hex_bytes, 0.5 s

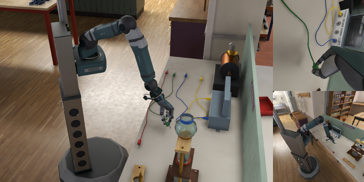R 153 1114 1383, -2 72 -69, 90 32 30, 5, tips 15 32 124, 16 58 125, 7 45 63. Base. Camera 1970, -1 54 84, 100 2 0

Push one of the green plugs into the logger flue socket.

8CAB995E170665C414FFF800800800800800800800800800800800800
